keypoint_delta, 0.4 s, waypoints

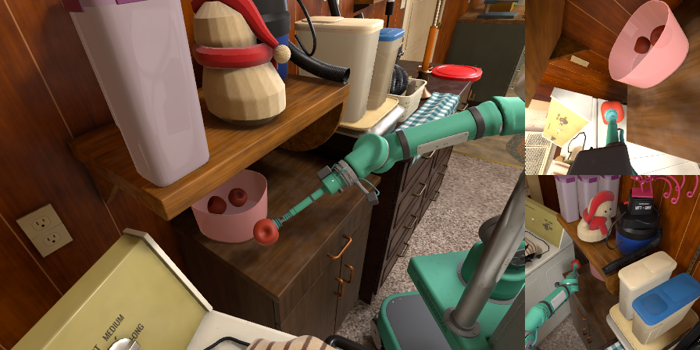R -16 541 555, -84 45 -29, 20 77 61, 0. Camera 668, -5 57 82, 100 8 0

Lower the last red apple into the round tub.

R412458579475423522467426519
